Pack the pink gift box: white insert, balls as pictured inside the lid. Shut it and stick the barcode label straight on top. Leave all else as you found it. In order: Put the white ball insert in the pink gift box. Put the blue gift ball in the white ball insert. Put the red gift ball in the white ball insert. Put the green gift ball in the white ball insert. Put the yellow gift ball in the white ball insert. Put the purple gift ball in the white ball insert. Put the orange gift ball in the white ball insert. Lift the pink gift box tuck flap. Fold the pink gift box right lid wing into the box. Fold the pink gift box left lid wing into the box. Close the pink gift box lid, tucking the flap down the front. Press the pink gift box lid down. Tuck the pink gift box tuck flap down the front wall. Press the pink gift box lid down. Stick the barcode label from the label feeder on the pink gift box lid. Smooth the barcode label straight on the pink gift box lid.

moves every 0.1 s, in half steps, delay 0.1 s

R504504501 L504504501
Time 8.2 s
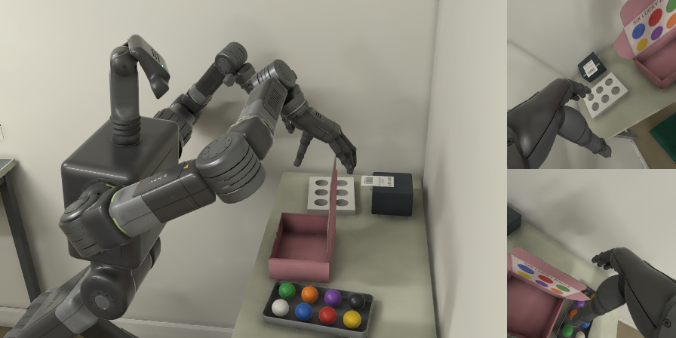C528 R530662554500600500598500479096t515488623i521606624m504606625r487607622l472604602e484629484 L500680646500600500402500521096t515512623i521394624m504394625r487393622l472396602e435686689

hold
L505506503
R501502502 L509508504498498501500
L513510507496496501500e515508499
L517512508494496501500e519510496
L520514509492494500500e517514496
R504504501 L527518509492494500500e517514496
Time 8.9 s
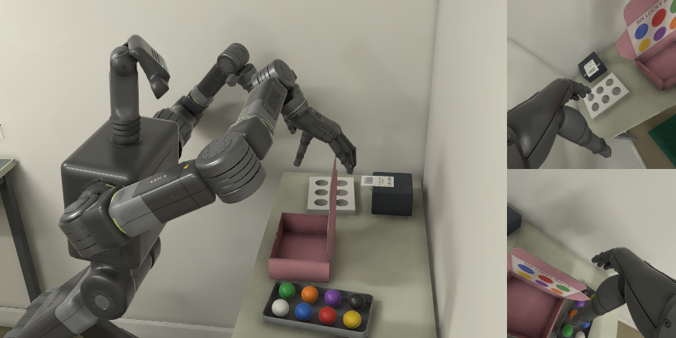C528 R529662554500600500598500479096t515488623i521606624m504606625r487607622l472604602e484629484 L503681646500600497402500519096t515512623i521394624m504394625r487393622l472396602e436689689

L531520510490492500500e527520492
L535522509489492502500e533524492
L540524506489492502500e533524492
L543528502489494502500e536522488
L548530497489494502500e540524487
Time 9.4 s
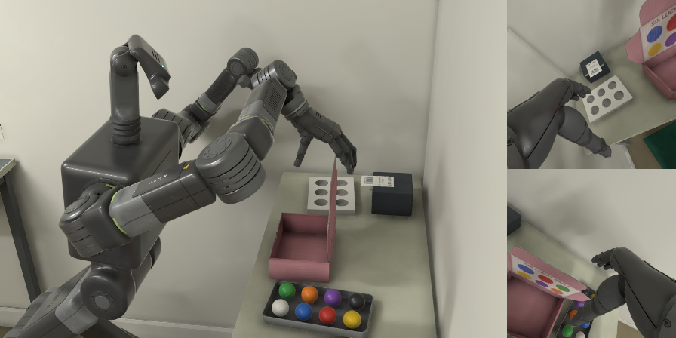C528 R530662554500600500598500479096t515488623i521606624m504606625r487607622l472604602e484629484 L510686647499599489401501512096t515512623i521394624m504394625r487393622l472396602e442696686

L551532494489496503500e547524485
L557532487489496503500e551522484
L560532482491496502500e556520481
L561530476493498502500e561516478
L561528470e563512476
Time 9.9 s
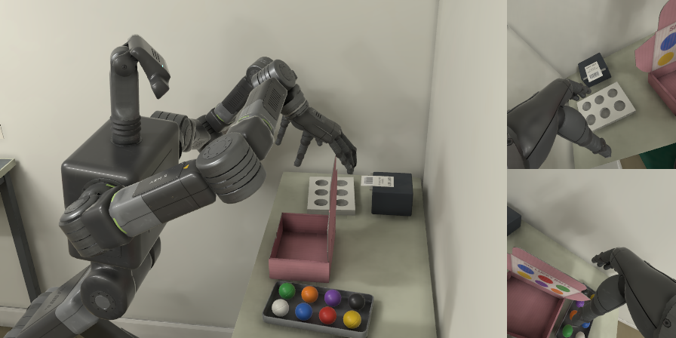C528 R530662554500600500598500479096t515488623i521606624m504606625r487607622l472604602e484629484 L522692645497598480400499509096t515512623i521394624m504394625r487393622l472396602e451702682

L564524464498500501500e566506475
L563522460500500502500e568500475
L562516457502502500500e568494475
L560514455504504501500e568488475
L558508455506504499500e566482475
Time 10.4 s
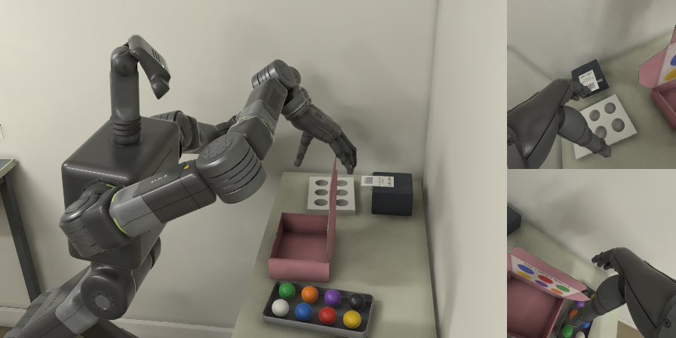C528 R530663554500600500598500479096t515488623i521606624m504606625r487607622l472604602e484629484 L537697635495598479401497510096t515512623i521394624m504394625r487393622l472396602e466706675

L555504454509502498500e562478474
L550500457511502497500e560476475
L545498459511502497500e555474476
L542498463511502497500e551472477
L539494468512502495500e544470480
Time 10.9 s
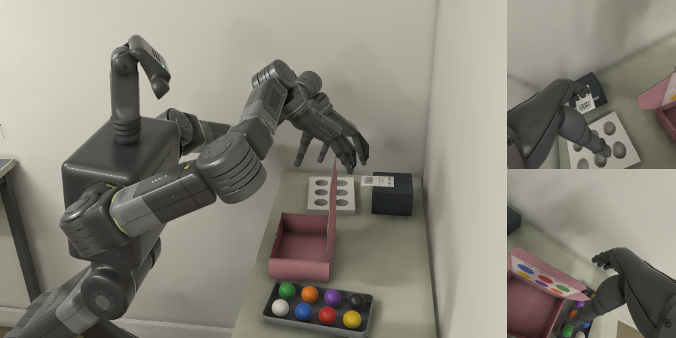C528 R529663554500600500598500479096t515488623i521606624m504606625r487607622l472604602e484629484 L550697623496599489401497512096t515512623i521394624m504394625r487393622l472396602e483701668

L534494471512502495500e540470481
L528494476509502496500e537472484
L523494481509502496500e530474487
L520496486507500498500e526478488
L514496491505500497500e519480490
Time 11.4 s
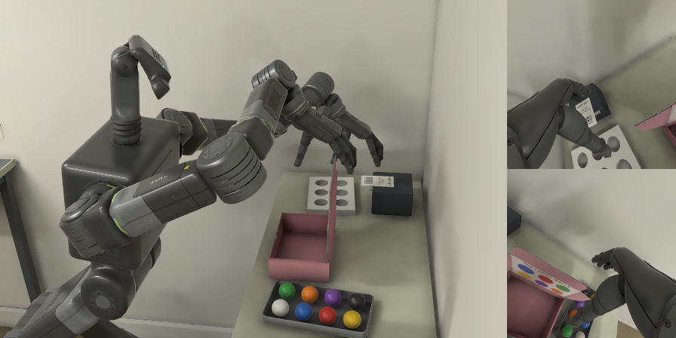C528 R530663554500600500598500479096t515488623i521606624m504606625r487607622l472604602e484629484 L557694617499600498401499514096t515512623i521394624m504394625r487393622l472396602e490696664

L509502496502500499500
hold
hold
L502504500
hold
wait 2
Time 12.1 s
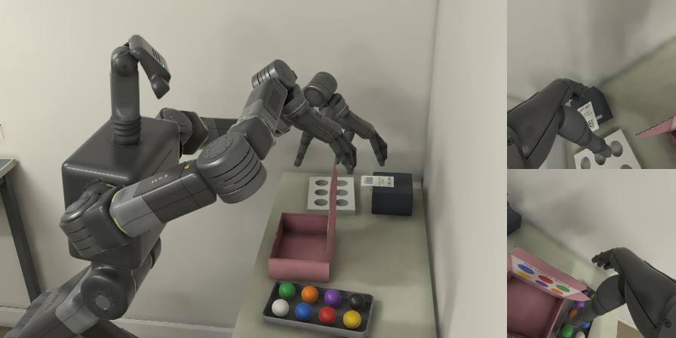C528 R529662554500600500598500479096t515488623i521606624m504606625r487607622l472604602e484629484 L559694616500600500401500514096t515512623i521394624m504394625r487393622l472396602e491695664

hold
L503508503
hold
L503508503
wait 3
B496501500
B486502501
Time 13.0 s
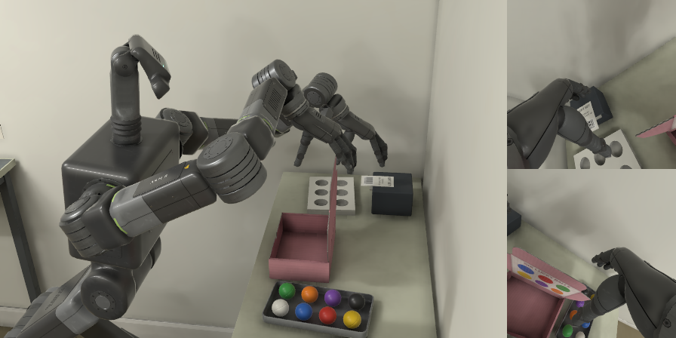C528 R529662554500600500598500479096t515488623i521606624m504606625r487607622l472604602e484629484 L559694616500600500401500514096t515512623i521394624m504394625r487393622l472396602e490695664

B471504502
B456507504
B445509504
B440509505
B440509505
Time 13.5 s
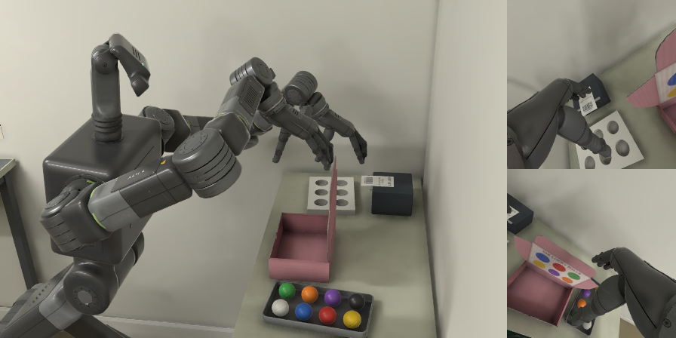C528 R510662563500600500598500480096t515488623i521606624m504606625r487607622l472604602e464629493 L539694626500600499401500513096t515512623i521394624m504394625r487393622l472396602e468695673

B445508505
B454507504
B466505503
B481503501
L507504498
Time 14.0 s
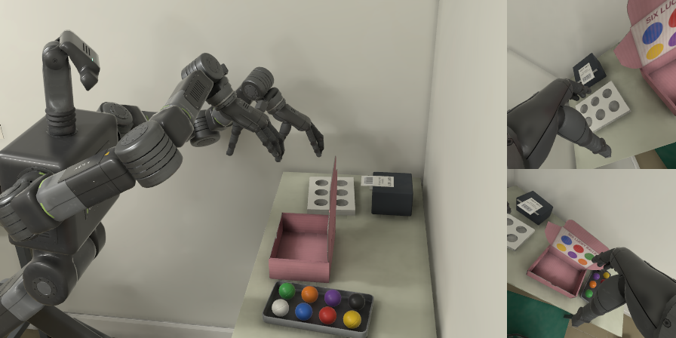C528 R488662572500600500598500482096t515488623i521606624m504606625r487607622l472604602e445630500 L516694635500600499401500511096t515512623i521394624m504394625r487393622l472396602e447695680

hold
hold
hold
hold
hold
